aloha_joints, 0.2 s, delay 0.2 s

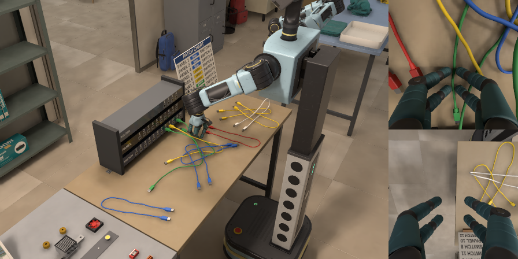R joints 42 118 -66 134 92 -62 -70, 272 -422 236, 0 0 -100, 0 100 0, 37, tips 19 -27 131, 19 27 131, -19 27 131, -19 -27 131. L joints 60 30 -102 87 62 -64 -35, 416 115 15, 0 1 -100, 20 98 1, 6, tips 19 12 131, 19 -11 131, -19 -11 131, -19 11 131. Torso joints 825. Base. Camera -419 1483 1219, 43 -69 -59, -85 -53 0
[1.045, 0.520, -1.776, 1.514, 1.091, -1.116, -0.615, 0.06, 0.019, 0.012, 0.131, 0.019, -0.011, 0.131, -0.019, -0.011, 0.131, -0.019, 0.011, 0.131, 0.738, 2.052, -1.146, 2.341, 1.600, -1.083, -1.213, 0.34, 0.019, -0.027, 0.131, 0.019, 0.027, 0.131, -0.019, 0.027, 0.131, -0.019, -0.027, 0.131, 0.825, 0.000, 0.000, 0.000]

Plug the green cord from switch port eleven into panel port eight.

[1.044, 0.518, -1.775, 1.509, 1.093, -1.115, -0.619, 0.00, 0.019, 0.005, 0.131, 0.019, -0.003, 0.131, -0.019, -0.003, 0.131, -0.019, 0.003, 0.131, 0.738, 2.051, -1.145, 2.339, 1.601, -1.084, -1.214, 0.34, 0.019, -0.027, 0.131, 0.019, 0.027, 0.131, -0.019, 0.027, 0.131, -0.019, -0.027, 0.131, 0.825, 0.000, 0.000, 0.000]
